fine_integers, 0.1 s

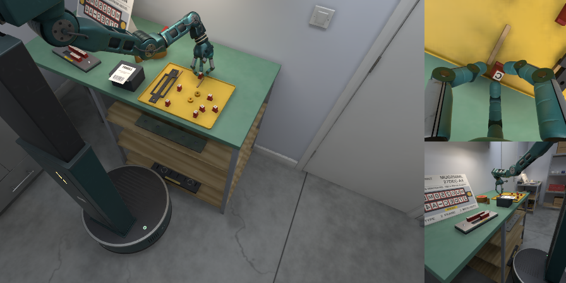R 561 -222 944, -14 0 -99, 1 100 0, 29, tips 0 -23 152, 20 11 153, -19 11 152. Base. Camera -354 -683 1836, 52 21 -82, 44 -90 5
56062,-22199,94372,-126,-29998,8,2904,0,-2337,15220,1974,1140,15293,-1930,1114,15230,0,0,0

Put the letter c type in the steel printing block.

56072,-22168,93360,-112,-30021,7,2882,0,-2338,15215,1901,1082,15288,-1919,1106,15222,-1,-1,-4
